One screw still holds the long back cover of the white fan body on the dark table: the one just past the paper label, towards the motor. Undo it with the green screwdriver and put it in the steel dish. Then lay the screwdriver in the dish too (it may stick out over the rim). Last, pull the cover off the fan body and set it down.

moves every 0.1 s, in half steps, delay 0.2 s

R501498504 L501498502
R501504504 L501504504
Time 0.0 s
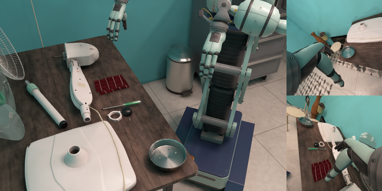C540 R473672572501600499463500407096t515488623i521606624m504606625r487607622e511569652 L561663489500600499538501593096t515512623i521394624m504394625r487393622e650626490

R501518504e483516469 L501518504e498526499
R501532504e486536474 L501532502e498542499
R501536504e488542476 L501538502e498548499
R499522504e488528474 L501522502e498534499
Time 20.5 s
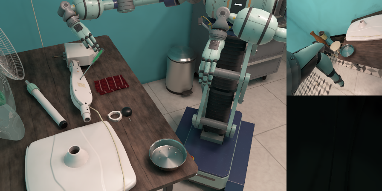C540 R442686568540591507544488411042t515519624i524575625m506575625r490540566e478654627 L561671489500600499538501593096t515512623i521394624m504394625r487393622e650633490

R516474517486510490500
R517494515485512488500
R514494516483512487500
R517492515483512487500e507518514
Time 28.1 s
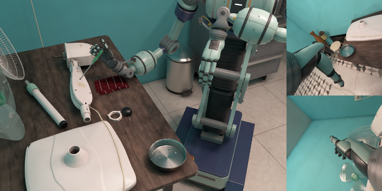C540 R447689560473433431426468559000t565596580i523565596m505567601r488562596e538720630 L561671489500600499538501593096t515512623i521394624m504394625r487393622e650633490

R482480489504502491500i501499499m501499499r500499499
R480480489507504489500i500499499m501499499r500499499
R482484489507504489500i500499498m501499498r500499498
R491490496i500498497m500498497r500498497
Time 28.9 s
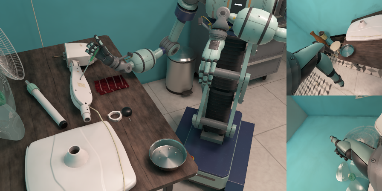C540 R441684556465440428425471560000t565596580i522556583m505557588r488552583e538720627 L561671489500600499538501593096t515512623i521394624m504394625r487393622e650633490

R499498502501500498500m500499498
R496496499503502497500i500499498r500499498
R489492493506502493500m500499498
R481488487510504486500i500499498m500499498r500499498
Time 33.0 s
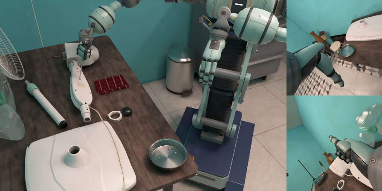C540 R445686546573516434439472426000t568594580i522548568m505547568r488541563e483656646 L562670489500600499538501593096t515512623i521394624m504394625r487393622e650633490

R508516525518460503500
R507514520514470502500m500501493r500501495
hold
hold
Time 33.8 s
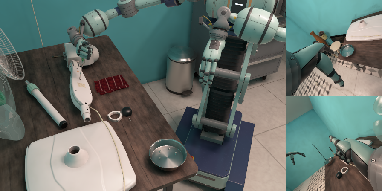C540 R447688551589524461466478409000t568594580i522547567m505547568r488541561e481663630 L562670490500600499538501593096t515512623i521394624m504394625r487393622e650633490

R501504511502510499500i500503506m500504508r500506510
R501502511501512498500i500502506m500502508r500505509
R502500507499514498500t496502500i500503506m500504508r500505507
R505498503497516497500m500503506r500506505
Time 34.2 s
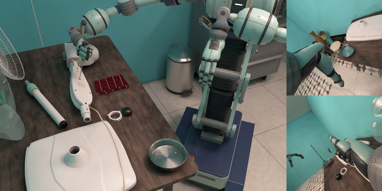C540 R447688550587523456461478411000t567594580i522549572m505549573r488543568e481662634 L561671489500600499538501593096t515512623i521394624m504394625r487393622e650633490

R505496503495522497500i500502502m500502502r500506504
R504496501490526497500t499500500m500500499
R501496502488530497500
R499494502488534497500e503474521
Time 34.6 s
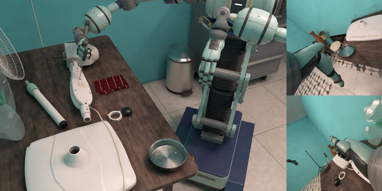C540 R446687548580520443448476418000t564596580i522552577m505552579r488550575e481657641 L561671489500600499538501593096t515512623i521394624m504394625r487393622e650633490

R499490502488536497500i500500499r500500499
R500490500486536496500r500499498e506492518
R501492498487536495500e515526529
R500492500489538495500i500499499r500499498e520538534
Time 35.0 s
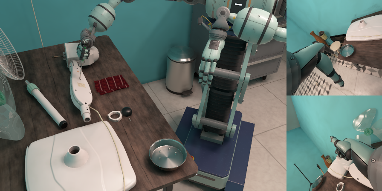C540 R443686546563513424429470436000t564596580i522552576m505551578r488550576e481648646 L561670490500600499538501593096t515512623i521394624m504394625r487393622e650633490

R495492503489544495500r499499498e522546533
R491494504487548495500i501499499e530566528
R488494499485548494500e541598519
R487494495485548496500i501500499r500500499e548622500
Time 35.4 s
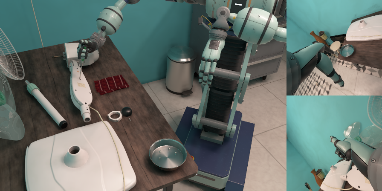C540 R440685543537504407413468463000t564596580i522551575m505551578r488548574e486654654 L561670490500600499538501593096t515512623i521394624m504394625r487393622e650633490

R487496493485548496500i500500499e557638480
R486496496485546496500e569648458
R487496501484542498500e580650432
R487494503486542498500
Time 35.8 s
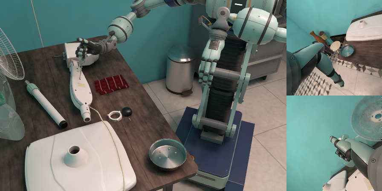C540 R435683541502492400405470500000t564596580i523551575m505551578r488547573e497677659 L561671490500600499538501593096t515512623i521394624m504394625r487393622e650633490

R487494501486542498500t500500499r500501499
R482492504482556497500
R470490513474582495500
R465492522469600492500i499500500
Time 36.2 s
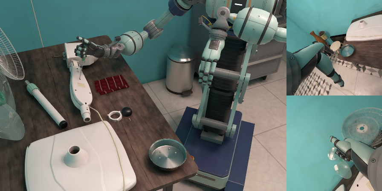C540 R430681542470482406410474534000t564596579i523551575m505551578r488548573e515704646 L561670489500600499538501593096t515512623i521394624m504394625r487393622e650633490

R470494527468606489500t499500501
R477494531470602490500
R485496533471594492500t499501501
R490496539474590495500e459422342
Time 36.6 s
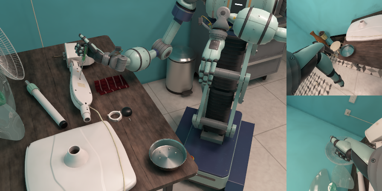C540 R421680548416470455455494589000t564595579i522551575m505551578r488548573e526716611 L561671489500600499538501593096t515512623i521394624m504394625r487393622e650633490

R497498536478576496500t500501500r501501500e448412377
R502500532483560495500e450414406
R505500528485552496500e450412423
R505500528486550496500t499500500
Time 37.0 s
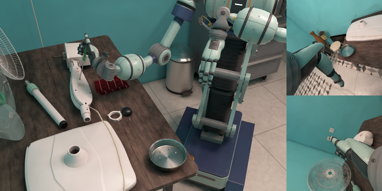C540 R419679556405472516513513598000t565595580i522551575m505551578r488548573e522704580 L561670489500600499538501593096t515512623i521394624m504394625r487393622e650633490

R506500526488544497500t500499500
R505498520492526498500
Rt499500500
hold
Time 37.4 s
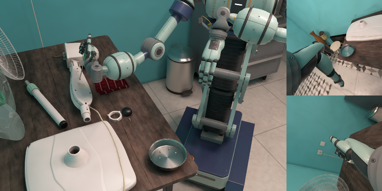C540 R420680562415477548544521587000t565595580i522551575m505551578r489548574e513689568 L561671489500600499538501593096t515512623i521394624m504394625r487393622e650633490

Rt499501500r499500500
hold
Ri501501499
R503496505500500500500
